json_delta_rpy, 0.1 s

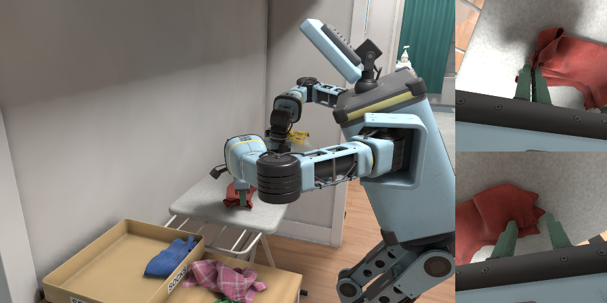R 415 -115 913, 7 11 -99, -59 -80 -13, 46. L 458 186 912, 1 -25 -97, 31 -92 24, 4. Base. Camera 155 1249 1466, 30 -90 -33, -95 -32 -1

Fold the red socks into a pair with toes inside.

{"right": {"position": {"x": -0.3, "y": -0.3, "z": -0.8}}, "left": {"grip": 0.02}}
